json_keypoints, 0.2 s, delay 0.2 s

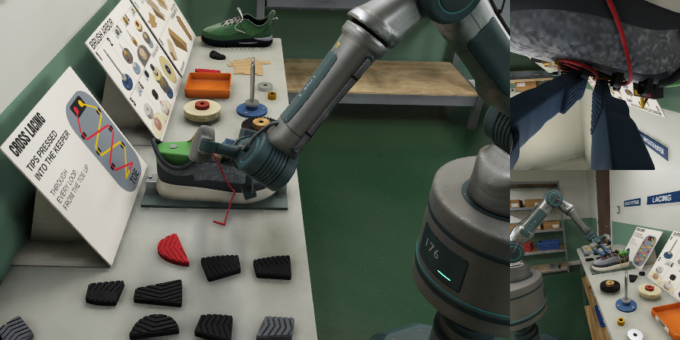R 576 -234 963, -2 -92 -40, 93 -16 33, 11. Base. Camera 849 650 1502, -29 -79 -54, -94 34 2
{"arm": {"points": [578.4, -124.0, 1010.9, 561.3, -231.4, 957.9, 590.4, -236.5, 968.1]}, "base": [0.0, 0.0, 0.000]}

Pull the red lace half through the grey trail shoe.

{"arm": {"points": [578.1, -124.2, 1010.6, 566.1, -232.5, 959.4, 585.0, -235.8, 966.0]}}
